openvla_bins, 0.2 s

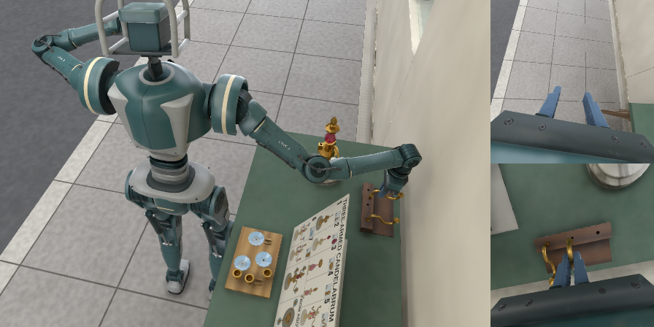R 485 103 1405, -15 61 78, 23 -74 63, 8. L -368 -473 1588, 24 11 97, 93 27 -26, 43. Base. Camera 1254, -2 -65 -76

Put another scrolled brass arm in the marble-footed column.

128 117 131 128 137 139 0 128 128 128 128 128 128 99 128 128 128
